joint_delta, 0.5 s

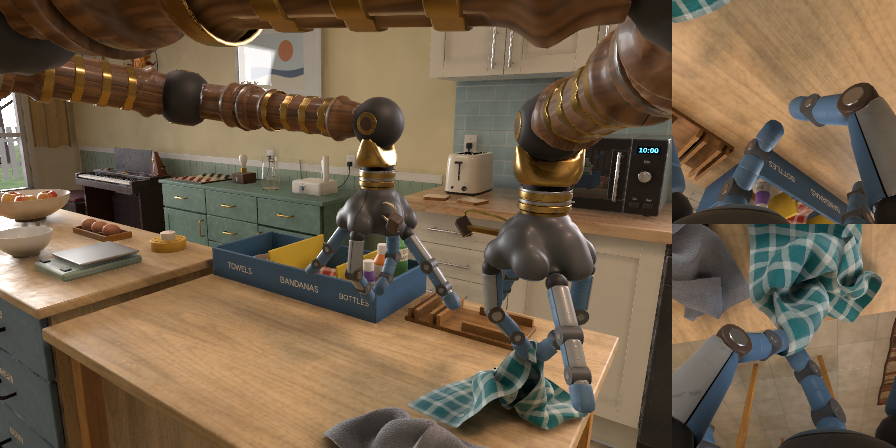R joints 84 89 -103 113 83 -79 84, 541 -521 138, 0 0 -100, 58 -81 0, 0, tips 0 -5 176, 146 0 158, 0 14 178, -146 0 158. L joints -5 82 -94 81 83 -85 88, 593 -246 137, -1 0 -100, -100 -4 1, 14, tips 0 20 175, 141 0 162, 0 -14 172, -139 0 164. Torso joints 413. Base. Camera -70 -678 437, 77 60 -23, 61 -79 0

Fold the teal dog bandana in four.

R500501501501501499500500t500506496i500500500m500487493r500500500 L440487494423493522513520t500507504i505500496m500487507r493500493 B500500500
